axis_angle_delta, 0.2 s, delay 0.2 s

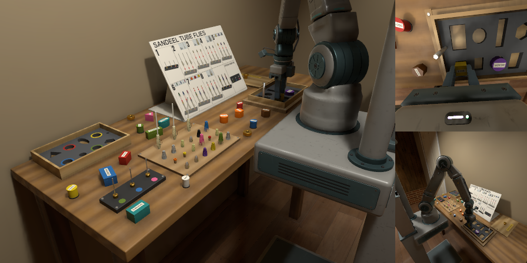R 310 -266 47, 0 0 -100, -3 -100 0, 26. Base. Camera -131 835 480, 54 -71 -46, -80 -60 -3

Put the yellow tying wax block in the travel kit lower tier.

position: 0.0 0.0 -0.8; rotation: 0.01 0.00 1.00 0.5; gripper: 1.6
base: 0.0 0.0 0.0
